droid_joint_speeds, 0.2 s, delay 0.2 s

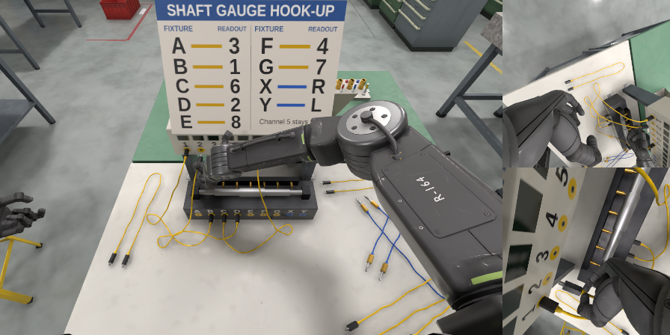R joints 82 0 -120 76 58 -32 -147, 544 162 199, 45 83 -33, 1 -37 -93, 0, tips 13 30 91, 16 44 92, 5 38 52, -8 37 47, -18 35 43. L joints 39 104 -73 96 152 -56 70, 363 442 314, 36 -92 -16, -1 -17 98, 23, tips 13 -15 90, 14 -64 91, 5 -36 63, -8 -34 56, -18 -33 50. Torso joints 940. Base. Head 0 53. Camera 128 3 752, 60 0 -80, 0 -100 0

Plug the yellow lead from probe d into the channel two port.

[-0.01, -0.06, -0.01, -0.15, 0.15, 0.06, -0.14, 1.00, 0.000, 0.000, 0.000, 0.000, 0.000, 0.000, 0.000, 0.000, 0.000, 0.000, 0.000, 0.000, 0.000, 0.000, 0.000, 0.00, 0.00, 0.00, 0.00, 0.00, 0.00, 0.00, 0.71, 0.000, 0.000, 0.000, 0.000, 0.000, 0.000, 0.000, 0.000, 0.000, 0.000, 0.000, 0.000, 0.000, 0.000, 0.000, 0.000, 0.000, 0.000, 0.00, 0.00, 0.00]
